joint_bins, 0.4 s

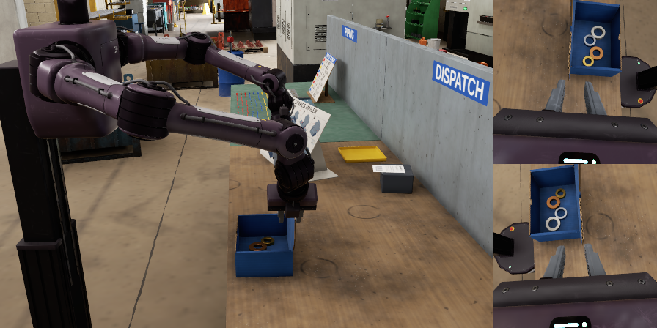R joints 81 42 -100 66 -56 33 29, 580 -185 216, -1 59 -81, 100 1 -1, 30. L joints 84 44 -107 66 -52 37 30, 580 213 214, -1 -59 -81, -100 0 1, 30. Torso joints 907. Base. Camera 516 -1310 759, -3 94 -34, 100 2 -4

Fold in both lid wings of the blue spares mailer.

128 115 125 109 128 133 124 70 126 118 126 114 129 133 126 69 128 128 128 128
